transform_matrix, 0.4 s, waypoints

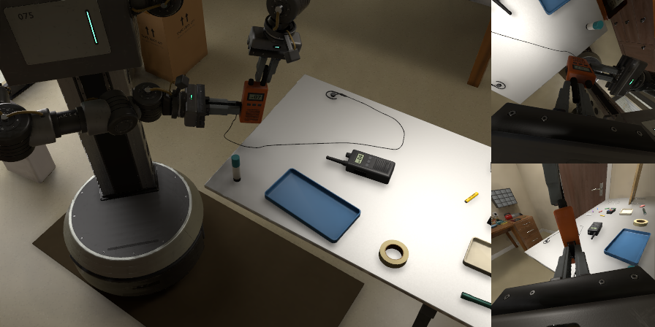R 357 388 1030, 11 98 -19, 99 -10 7, 9. L 349 463 1109, -6 -25 -97, -9 -96 26, 13. Camera 1303 266 1934, -64 10 -76, 19 98 -4
right matrix: -0.047 0.992 0.114 0.357 0.192 -0.103 0.976 0.388 0.980 0.068 -0.186 1.030; gripper: 0.009
left matrix: 0.994 -0.093 -0.061 0.349 -0.105 -0.962 -0.252 0.463 -0.035 0.257 -0.966 1.109; gripper: 0.013

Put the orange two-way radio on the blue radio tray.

right matrix: -0.038 0.991 0.126 0.355 0.235 -0.113 0.965 0.382 0.971 0.066 -0.228 1.032; gripper: 0.000
left matrix: 0.992 -0.103 -0.068 0.349 -0.119 -0.945 -0.305 0.457 -0.033 0.311 -0.950 1.109; gripper: 0.002
